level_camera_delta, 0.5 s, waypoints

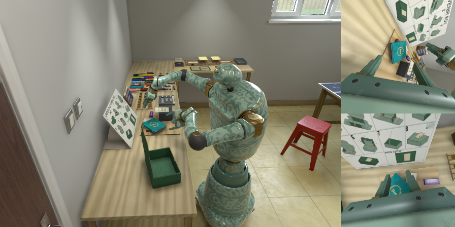R -197 795 1493, -52 85 -3, -12 -4 99, 40. L -9 822 1298, -62 58 53, -20 -77 60, 85. Base. Camera 990, 0 50 86, 100 0 0

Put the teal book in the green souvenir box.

R489496518500500500499 L491541597542494505500 B500500500
